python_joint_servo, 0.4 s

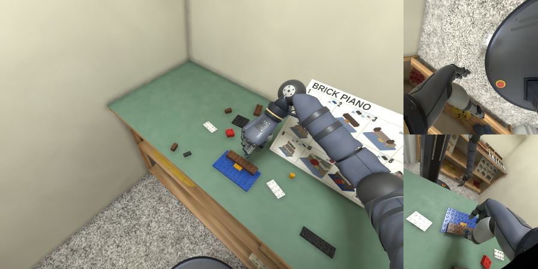R joints 43 35 -38 86 89 -103 -83, 476 -194 914, -1 0 -100, -51 86 0, 16, tips 15 25 124, 15 69 125, 7 43 74, -10 40 65, -22 39 59. L joints -25 6 1 60 0 -50 29, 32 270 460, -72 -21 -66, -53 -44 72, 96, tips 15 12 123, 21 -106 124, 4 -106 125, -13 -107 122, -28 -104 102. Torso joints 738. Base. Head -2 51. Camera 126 -3 1445, 64 -3 -77, -4 -100 0
right.servo_j([0.750, 0.616, -0.661, 1.505, 1.553, -1.799, -1.452])
right.gripper.move(0.016)
right.move_thumb(0.015, 0.025, 0.124)
right.move_index(0.015, 0.069, 0.125)
right.move_middle(0.007, 0.043, 0.074)
right.move_ring(-0.010, 0.040, 0.065)
right.move_little(-0.022, 0.039, 0.059)
left.servo_j([-0.436, 0.098, 0.010, 1.043, -0.006, -0.870, 0.514])
left.gripper.move(0.096)
left.move_thumb(0.015, 0.012, 0.123)
left.move_index(0.021, -0.106, 0.124)
left.move_middle(0.004, -0.106, 0.125)
left.move_ring(-0.013, -0.107, 0.122)
left.move_little(-0.028, -0.104, 0.102)
torso.move(0.738)
base.move(0.000, 0.000, 0.000)
head.move(-0.041, 0.882)

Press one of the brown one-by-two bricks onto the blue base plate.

right.servo_j([0.812, 0.652, -0.565, 1.650, 1.603, -1.780, -1.087])
right.gripper.move(0.003)
right.move_thumb(0.016, 0.038, 0.121)
right.move_index(0.016, 0.056, 0.122)
right.move_middle(0.007, 0.044, 0.073)
right.move_little(-0.021, 0.039, 0.058)
left.servo_j([-0.435, 0.098, 0.010, 1.042, -0.006, -0.870, 0.514])
